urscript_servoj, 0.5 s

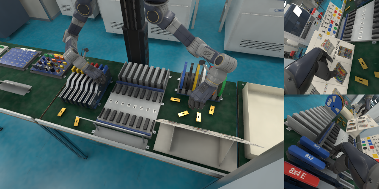R joints 75 39 -99 111 70 -79 -54, 328 -107 895, 0 0 -100, 0 100 0, 22, tips 15 29 124, 24 66 126, 6 66 125, -10 40 66, -21 39 59. L joints 82 56 -50 77 76 -91 -69, 439 503 1003, 12 12 -99, -71 70 0, 17, tips 15 -24 124, 15 -69 125, 6 -43 74, -10 -40 66, -22 -39 60. Torso joints 641. Base. Camera 927 424 1716, -55 -23 -80, -29 95 -7
servoj([1.3114, 0.6890, -1.7310, 1.9443, 1.2139, -1.3710, -0.9500]) # right
rq_move(197) # right
set_thumb([0.015, 0.029, 0.124]) # right
set_index([0.024, 0.066, 0.126]) # right
set_middle([0.006, 0.066, 0.125]) # right
set_ring([-0.010, 0.040, 0.066]) # right
set_little([-0.021, 0.039, 0.059]) # right
servoj([1.4376, 0.9725, -0.8734, 1.3387, 1.3222, -1.5919, -1.2095]) # left
rq_move(209) # left
set_thumb([0.015, -0.024, 0.124]) # left
set_index([0.015, -0.069, 0.125]) # left
set_middle([0.006, -0.043, 0.074]) # left
set_ring([-0.010, -0.040, 0.066]) # left
set_little([-0.022, -0.039, 0.060]) # left
set_torso([0.641])
set_base([0.000, 0.000, 0.0000])

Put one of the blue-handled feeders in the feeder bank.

servoj([1.3180, 0.6846, -1.7413, 1.9373, 1.2080, -1.3649, -0.9585]) # right
rq_move(210) # right
set_index([0.024, 0.060, 0.126]) # right
set_middle([0.006, 0.061, 0.125]) # right
set_little([-0.021, 0.039, 0.060]) # right
rq_move(208) # left
set_middle([0.006, -0.043, 0.073]) # left
set_little([-0.021, -0.040, 0.059]) # left
set_base([0.000, 0.000, 0.0001])
